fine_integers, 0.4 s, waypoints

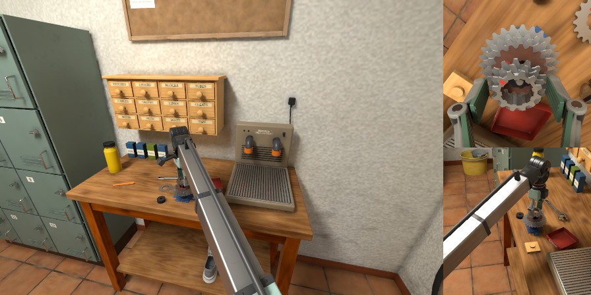R 732 530 108, 0 0 -100, 70 71 0, 66. Base. Camera 45 191 606, 89 20 -41, 22 -98 0
73173,52984,10768,11959,29047,-19,6593,0,0,0

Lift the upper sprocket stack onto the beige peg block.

70652,44569,9957,11959,29047,13,5616,-18,2,0
